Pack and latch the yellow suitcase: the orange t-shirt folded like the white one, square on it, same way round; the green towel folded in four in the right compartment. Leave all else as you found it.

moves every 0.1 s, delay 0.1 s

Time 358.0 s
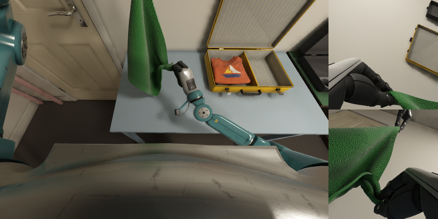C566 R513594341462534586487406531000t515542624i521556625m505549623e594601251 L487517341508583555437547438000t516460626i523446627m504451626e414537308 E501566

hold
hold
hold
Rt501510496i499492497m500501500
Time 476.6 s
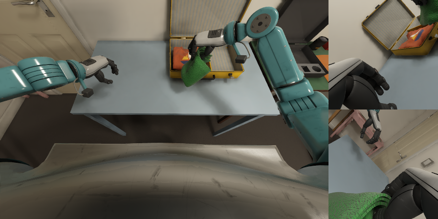C566 R533587352480595525407474525006t519529626i523550626m505551625e602576283 L445596333510597524461526412028t515475624i521432625m504431625e369547261 E501566

B529442500
B527445500
B525449500
B523453500
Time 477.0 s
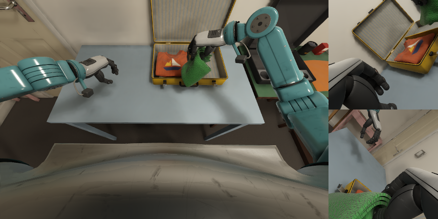C566 R533587352480595525407474525006t519529626i523550626m505551625e602576283 L445596333510597524461526412028t515475624i521432625m504431625e369547260 E501566

B520458500
L499500500 B517464500
R499499499501500500500 B515470500
B512476500
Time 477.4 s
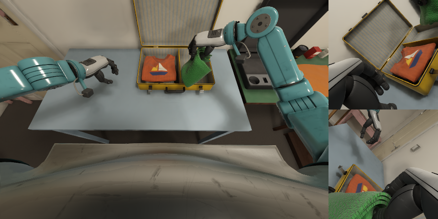C566 R533587352480595525407474525006t519529626i523550626m505551625e602576283 L445596333510597524460526412028t515475624i521432625m504431625e369547260 E501566

R499500500500500500500 B508483500
B505490500
hold
hold
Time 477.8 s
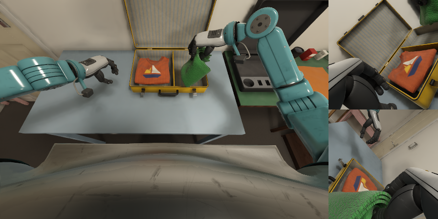C566 R533587352480595525407473526006t519529626i523550626m505551625e602576283 L445596333510597524460526412028t515475624i521432625m504431625e369547261 E501566

hold
hold
hold
hold
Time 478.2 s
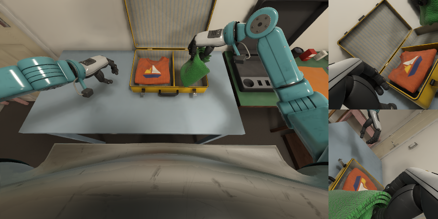C566 R533587352480595525407474526006t519529626i523550626m505551625e603576283 L445596333510597524461526412028t515475624i521432625m504431625e369547261 E501566

hold
hold
hold
hold
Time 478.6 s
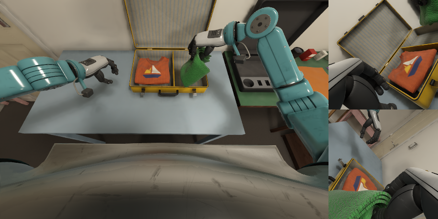C566 R533587352480595525407474526006t519529626i523550626m505551625e603576283 L445596333510597524461526412028t515475624i521432625m504431625e369547261 E501566

hold
hold
hold
hold
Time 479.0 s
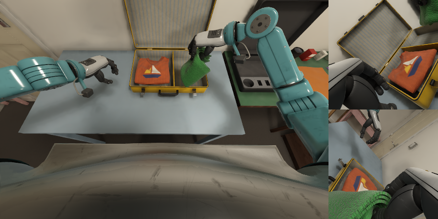C566 R533587352480595525407474526006t519529626i523550626m505551625e603576283 L445596333510597524461526412028t515475624i521432625m504431625e369547261 E501566

hold
hold
hold
hold
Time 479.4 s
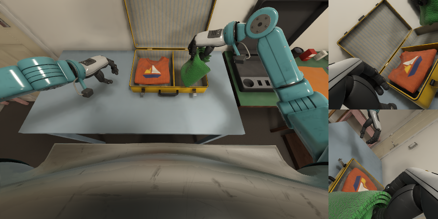C566 R533587352480595525407474526006t519529626i523550626m505551625e603576283 L445596333510597524461526412028t515475624i521432625m504431625e369547261 E501566

hold
hold
hold
hold
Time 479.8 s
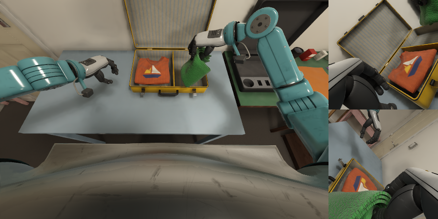C566 R533587352480595525407474526006t519529626i523550626m505551625e603576283 L445596333510597524461526412028t515475624i521432625m504431625e369547261 E501566

hold
hold
hold
hold
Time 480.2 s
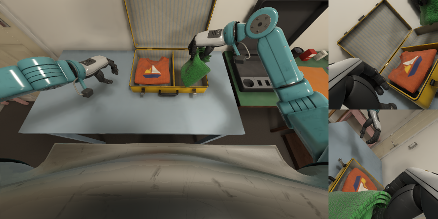C566 R533587352480595525407474526006t519529626i523550626m505551625e603576283 L445596333510597524461526412028t515475624i521432625m504431625e369547261 E501566

hold
hold
hold
hold
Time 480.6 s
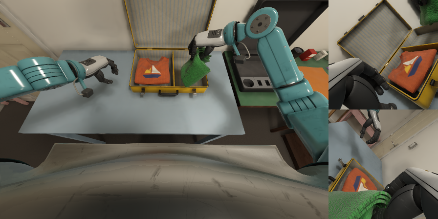C566 R533587352480595525407474526006t519529626i523550626m505551625e603576283 L445596333510597524461526412028t515475624i521432625m504431625e369547261 E501566

hold
hold
hold
hold
